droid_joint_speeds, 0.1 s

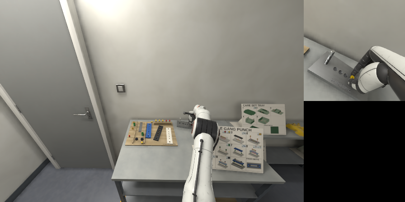R joints 39 54 60 4 34 -28, 737 -494 44, 2 -1 -100, 87 -49 3, 0, tips 21 52 177, 22 83 179, 9 63 92, -14 60 81, -31 59 74. Torso joints 510. Base. Camera 30 129 756, 85 -24 -46, -27 -96 0

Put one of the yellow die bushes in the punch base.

[0.00, 0.00, 0.00, 0.00, 0.00, 0.00, 1.00, -0.001, -0.020, 0.001, -0.001, 0.016, 0.001, 0.000, 0.000, 0.000, 0.000, 0.000, 0.000, 0.000, 0.000, 0.000, 0.000, 0.000, 0.000, 0.00]
